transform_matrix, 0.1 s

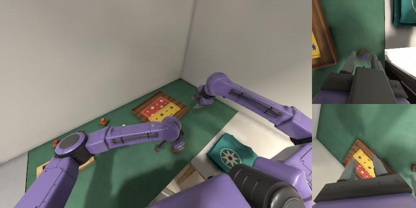R 465 -385 185, 41 -5 -91, -89 20 -41, 49. L 315 -211 75, 3 -34 -94, -100 -8 0, 48. Base. Camera 127 -26 619, 66 -22 -72, -32 -95 0
right matrix: -0.204 -0.891 0.406 0.465 -0.978 0.203 -0.047 -0.385 -0.041 -0.407 -0.913 0.185; gripper: 0.049
left matrix: 0.081 -0.996 0.026 0.315 -0.937 -0.085 -0.338 -0.211 0.339 0.003 -0.941 0.075; gripper: 0.048
base: 0.000 0.000 0.000

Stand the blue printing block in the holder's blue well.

right matrix: -0.203 -0.891 0.406 0.465 -0.978 0.201 -0.047 -0.385 -0.040 -0.407 -0.912 0.185
left matrix: 0.073 -0.997 0.023 0.313 -0.938 -0.076 -0.338 -0.209 0.339 0.003 -0.941 0.066; gripper: 0.042
